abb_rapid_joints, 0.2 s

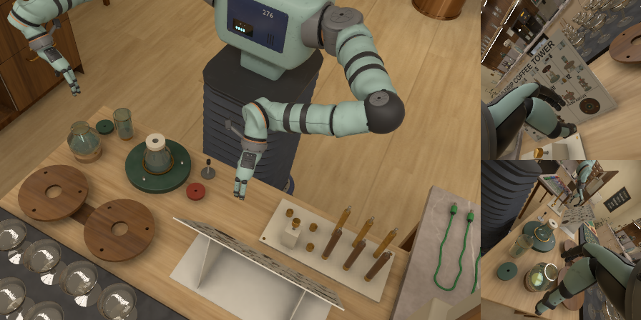R joints 25 72 -12 83 141 -102 -42, 430 -427 235, 1 0 -100, 21 98 1, 81, tips 13 -10 103, 18 89 104, 3 90 105. L joints 85 60 -98 126 71 -95 145, 437 184 201, 0 0 -100, -94 -34 0, 36, tips 13 -15 105, 18 -64 105, 4 -64 105. Torso joints 310. Base. Camera 1005 438 1115, -56 -26 -79, -51 85 8
T_ROB_R: MoveAbsJ [24.5,72.2,-12.4,82.8,140.7,-102.0,-41.9], vmax, fine, tool0;
T_ROB_R: g_MoveTo 80.6;
T_ROB_R: Set_thumb [12.7,-10.4,103.3];
T_ROB_R: Set_index [17.8,89.0,104.3];
T_ROB_R: Set_middle [3.4,89.6,105.3];
T_ROB_L: MoveAbsJ [85.4,60.3,-98.0,126.4,71.0,-94.8,145.1], vmax, fine, tool0;
T_ROB_L: g_MoveTo 36.1;
T_ROB_L: Set_thumb [12.6,-15.1,104.6];
T_ROB_L: Set_index [17.7,-63.9,105.2];
T_ROB_L: Set_middle [3.9,-63.7,105.4];
Set_torso [309.6];
Set_base [0.0,0.0,0.0];

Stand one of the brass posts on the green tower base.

T_ROB_R: MoveAbsJ [24.5,72.2,-12.5,82.8,140.6,-102.0,-41.9], vmax, fine, tool0;
T_ROB_R: Set_thumb [12.6,-10.3,103.3];
T_ROB_L: MoveAbsJ [83.9,68.8,-98.6,130.2,70.4,-94.1,144.9], vmax, fine, tool0;
T_ROB_L: g_MoveTo 36.6;
T_ROB_L: Set_thumb [12.7,-14.7,104.6];
T_ROB_L: Set_index [17.7,-64.1,105.3];
T_ROB_L: Set_middle [3.9,-63.4,105.5];
